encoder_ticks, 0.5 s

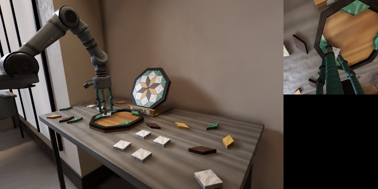R joints 30 -32 39 110 -9 35 -28, 559 -60 47, 1 0 -100, 37 -93 0, 59. Torso joints 768. Base. Camera 76 -834 317, 70 68 -21, 69 -72 -6
2384,1681,2497,3294,1945,2451,1728,59,768,0,0,2048

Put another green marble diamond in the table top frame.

2296,1619,2446,3337,1939,2458,1959,56,768,0,0,2048
